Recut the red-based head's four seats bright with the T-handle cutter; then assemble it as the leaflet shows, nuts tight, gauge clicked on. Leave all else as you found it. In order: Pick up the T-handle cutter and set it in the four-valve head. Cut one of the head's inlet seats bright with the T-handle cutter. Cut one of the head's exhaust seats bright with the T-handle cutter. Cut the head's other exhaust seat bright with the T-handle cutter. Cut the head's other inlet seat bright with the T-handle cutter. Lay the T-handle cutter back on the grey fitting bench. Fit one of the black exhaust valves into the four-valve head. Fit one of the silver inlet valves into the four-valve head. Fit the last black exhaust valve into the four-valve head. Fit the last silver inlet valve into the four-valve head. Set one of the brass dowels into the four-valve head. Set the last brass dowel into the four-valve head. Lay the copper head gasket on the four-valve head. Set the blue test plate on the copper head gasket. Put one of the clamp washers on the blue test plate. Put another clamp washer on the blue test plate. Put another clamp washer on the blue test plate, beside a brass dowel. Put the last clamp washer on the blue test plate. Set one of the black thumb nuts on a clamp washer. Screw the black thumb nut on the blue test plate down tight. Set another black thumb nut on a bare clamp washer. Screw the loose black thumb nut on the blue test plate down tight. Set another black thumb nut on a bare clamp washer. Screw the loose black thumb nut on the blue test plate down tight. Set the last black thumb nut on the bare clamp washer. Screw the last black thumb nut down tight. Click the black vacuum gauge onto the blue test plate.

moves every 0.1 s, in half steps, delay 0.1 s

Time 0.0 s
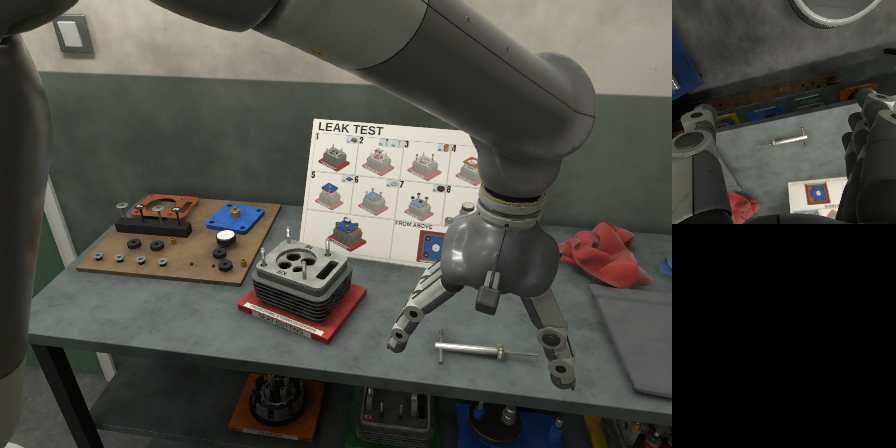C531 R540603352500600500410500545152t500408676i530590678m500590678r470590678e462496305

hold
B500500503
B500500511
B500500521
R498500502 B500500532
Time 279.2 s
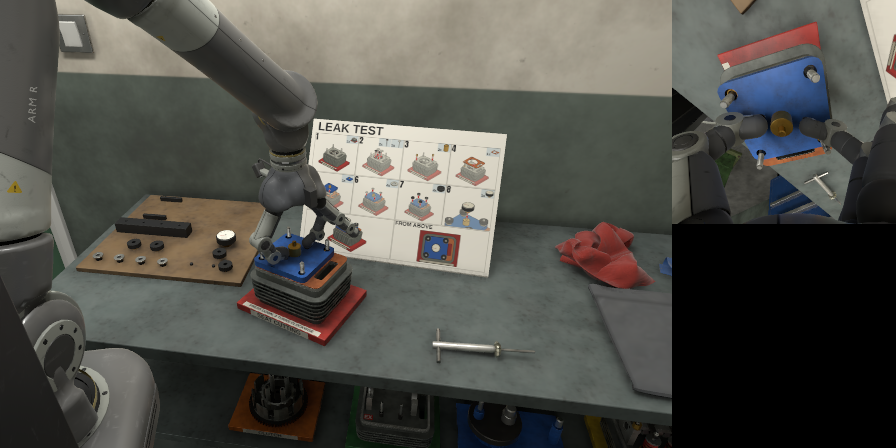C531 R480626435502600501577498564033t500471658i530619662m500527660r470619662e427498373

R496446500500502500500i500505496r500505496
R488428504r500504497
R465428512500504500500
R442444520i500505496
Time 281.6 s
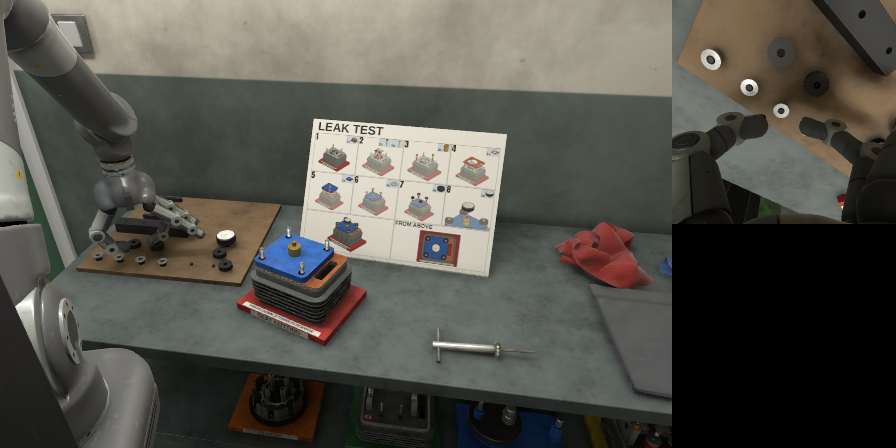C531 R394643464500600500589500546033t500471658i530625657m500527660r470625657e398508390

R499508497
R499516497
R501526498
R500532500
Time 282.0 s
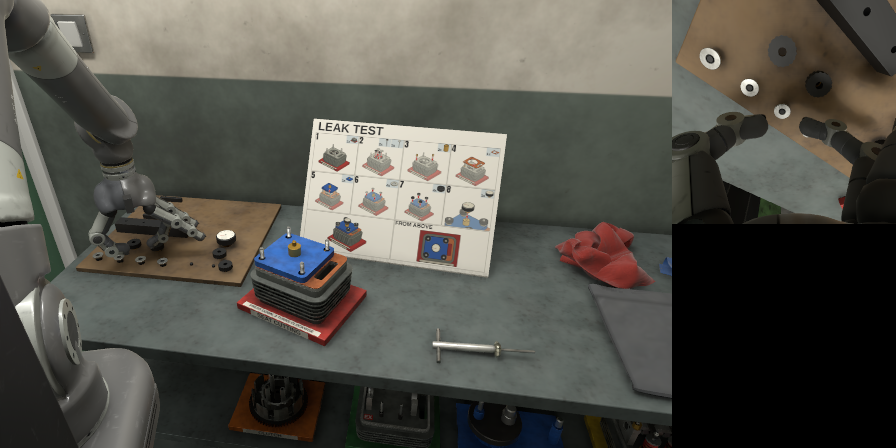C531 R394645464500600500588500547033t500471658i530625657m500527660r470625657e397509392

R500528500
R500520500
hold
hold
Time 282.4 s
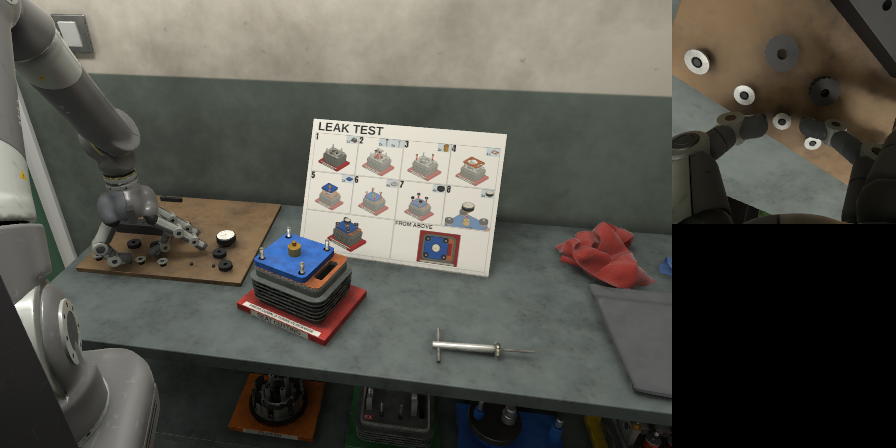C531 R394651463500600500588500547033t500471658i530625657m500527660r470625657e397511394

R502500501
hold
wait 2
Rt500505500m500495500
hold
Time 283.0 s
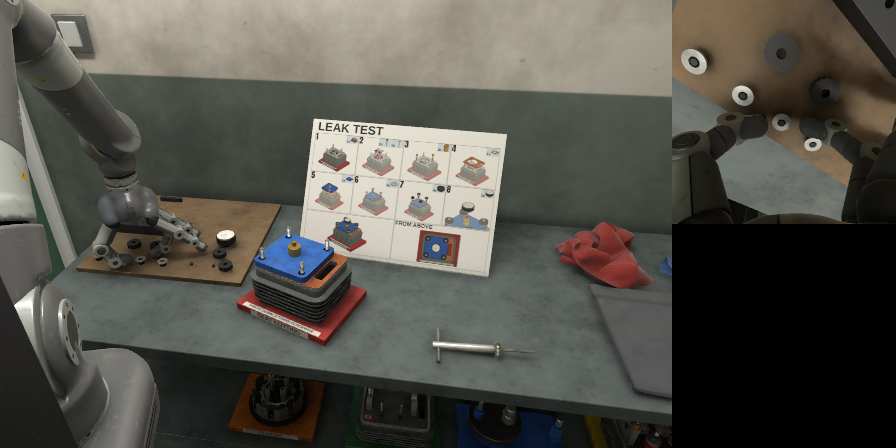C531 R394651464500600500588500547032t500471658i530625657m500526660r470625657e397511394

Rm500495500
Rt500503500m500495500
Rt500503500m500495500
Rt500503500m500495500
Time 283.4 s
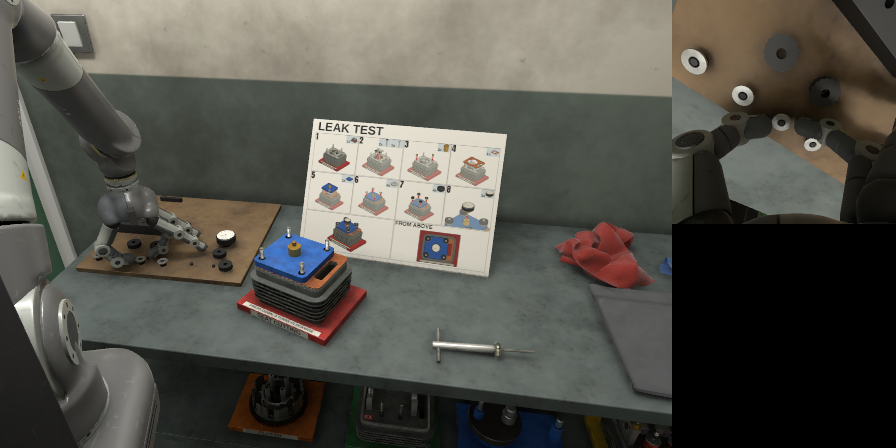C531 R394651464500600500588500547020t500476658i530625657m500520660r470625657e397511394

Rt500504500m500495500
Rt500504500m500495500
Rt500500499m500498499
Rt500501498i500496504m500496497r500496504
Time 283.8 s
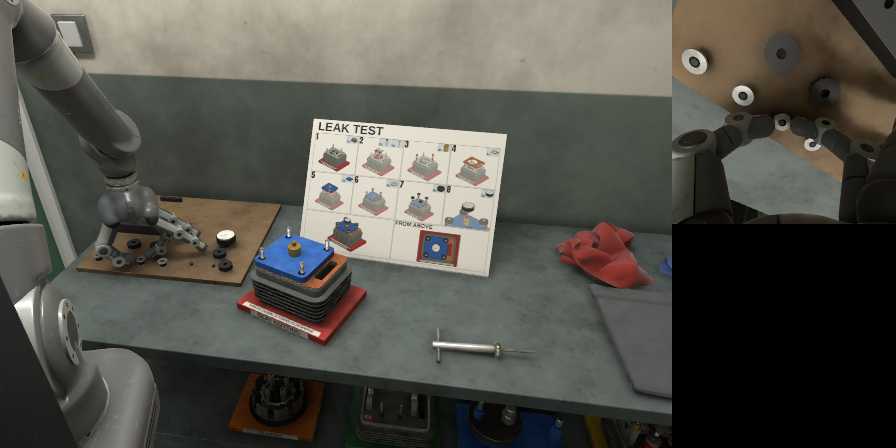C531 R394651464500600500588500547015t500478659i530625657m500517661r470625657e397511394

R500494500i500493506m500495497r500493506
R501484498t500503499i500493506m500495498r500493506
R517470496502500501500i500492506r500492506
R542460491504500501500t500504499i500492506r500492506
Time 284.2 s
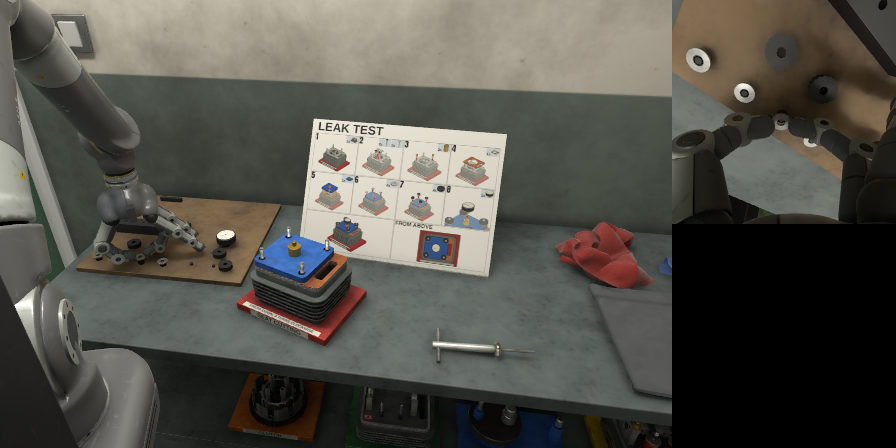C531 R394648463500600500588500547014t500478658i530618662m500515660r470618663e397511393

R573452484506500502500i500492506r500492506
R592450479507500505500i500492505m500495498r500492505
R604448477509500506500
R608450477510502506500i500496503r500495503
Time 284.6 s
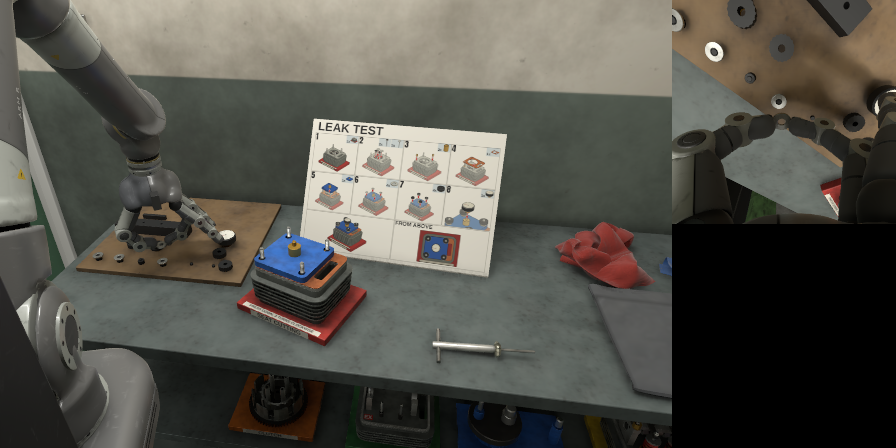C531 R411638460497600505588500547013t500478658i530608669m500515660r470608670e405503385

R608450477512502507500i500495503r500494503
R609450475513500505500
R609450475513500505500i500499500r500496502
R607452476512500507500i500499500r500497501
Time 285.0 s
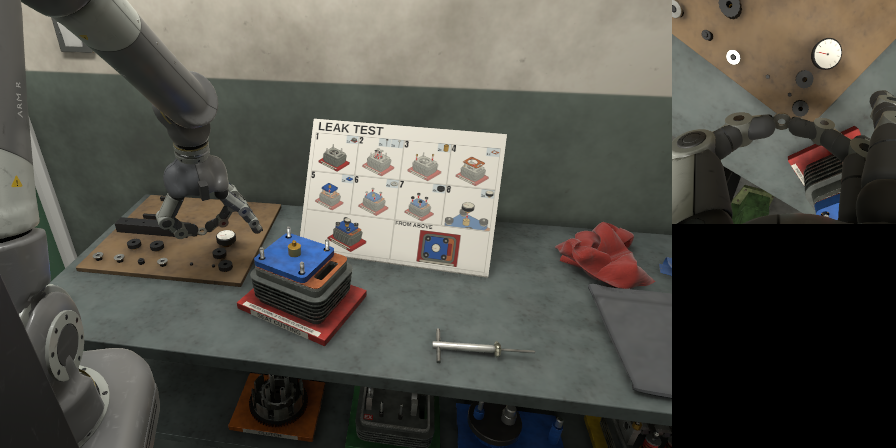C531 R438625454492598517589500546013t500478658i530603673m500515660r470602673e419496369

R607452476512500507500i500498501r500498501
R607450476512500507500
R608454477511500504500
R606464478509500504500
